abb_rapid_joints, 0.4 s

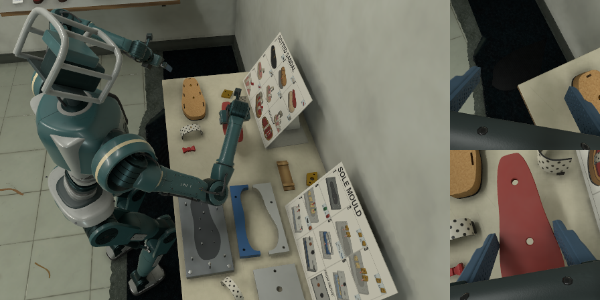R joints 44 26 -32 94 -121 89 -23, 544 -118 113, 25 45 -86, 87 -49 0, 71. L joints 103 65 -121 115 -131 64 87, 507 354 104, 53 24 -81, 40 -92 -1, 110. Torso joints 378. Base. Camera -135 -856 1251, 40 45 -80, 77 -64 2
T_ROB_R: MoveAbsJ [44.4,25.9,-31.9,93.7,-120.8,89.5,-22.7], vmax, fine, tool0;
T_ROB_R: g_MoveTo 70.5;
T_ROB_L: MoveAbsJ [103.0,65.0,-121.1,114.6,-131.2,64.4,87.5], vmax, fine, tool0;
T_ROB_L: g_MoveTo 110.0;
Set_torso [377.8];
Set_base [0.0,0.0,0.0];

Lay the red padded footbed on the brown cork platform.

T_ROB_R: MoveAbsJ [48.3,14.2,-39.0,89.1,-128.1,87.4,-15.7], vmax, fine, tool0;
T_ROB_R: g_MoveTo 60.8;
T_ROB_L: MoveAbsJ [102.9,65.0,-121.1,114.6,-131.4,64.3,87.6], vmax, fine, tool0;
Set_torso [378.9];
